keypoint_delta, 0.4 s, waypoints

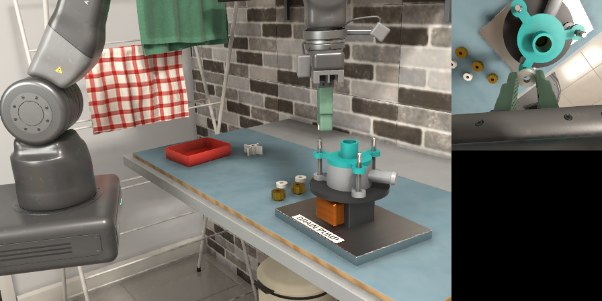R 155 212 833, 0 100 -1, -8 -1 -100, 23. Camera 408, -2 29 96, 100 6 0

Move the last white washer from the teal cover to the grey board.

R448546587497500479501500524
